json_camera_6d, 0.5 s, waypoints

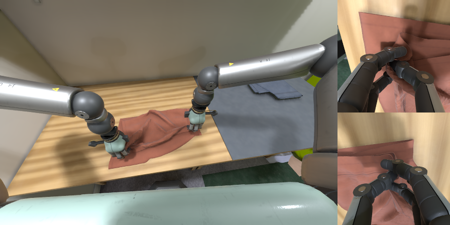R 129 76 614, -1 61 79, 11 79 -61, 0, tips 0 -3 143, 23 -11 141, 0 14 149, -23 -5 142. L -215 186 538, 1 66 75, -12 -74 66, 0, tips 0 1 143, 23 11 141, 0 -13 150, -23 10 141. Base. Head -3 52. Camera 573, 0 -61 -79
{"right": {"position": [0.129, 0.076, 0.614], "rotation": [0.994, -0.084, 0.076, 0.112, 0.787, -0.607], "gripper": 0.000, "thumb": [0.000, -0.003, 0.143], "index": [0.023, -0.011, 0.141], "middle": [0.000, 0.014, 0.149], "ring": [-0.023, -0.005, 0.142]}, "left": {"position": [-0.215, 0.186, 0.538], "rotation": [-0.993, 0.095, -0.077, -0.122, -0.744, 0.656], "gripper": 0.000, "thumb": [0.000, 0.001, 0.143], "index": [0.023, 0.011, 0.141], "middle": [0.000, -0.013, 0.150], "ring": [-0.023, 0.010, 0.141]}, "base": [0.000, 0.000, 0.000], "head": [-0.051, 0.908]}

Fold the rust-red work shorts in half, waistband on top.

{"right": {"position": [0.131, 0.056, 0.603], "rotation": [0.994, -0.086, 0.074, 0.113, 0.800, -0.589], "gripper": 0.000, "thumb": [0.000, 0.016, 0.132], "index": [0.023, -0.012, 0.140], "middle": [0.000, -0.008, 0.140], "ring": [-0.023, -0.006, 0.141]}, "left": {"position": [-0.220, 0.155, 0.525], "rotation": [-0.992, 0.095, -0.077, -0.122, -0.769, 0.628], "gripper": 0.000, "thumb": [0.000, -0.016, 0.132], "index": [0.023, 0.012, 0.140], "middle": [0.000, 0.010, 0.140], "ring": [-0.023, 0.012, 0.140]}, "base": [0.000, 0.000, 0.000], "head": [-0.051, 0.906]}
